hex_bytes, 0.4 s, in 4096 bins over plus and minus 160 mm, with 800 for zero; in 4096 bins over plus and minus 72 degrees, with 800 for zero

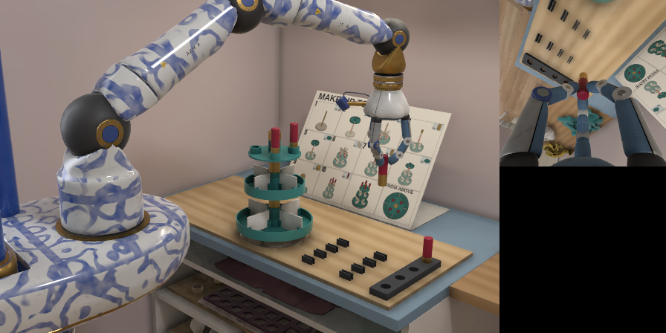R 281 402 1303, 1 100 0, 63 -1 77, 14, tips 0 -15 146, 14 7 146, -13 8 146. Camera 626, 0 31 95, 100 0 0

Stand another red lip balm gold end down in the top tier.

BDC8E458D80E805822FFF800800800800800800800800800
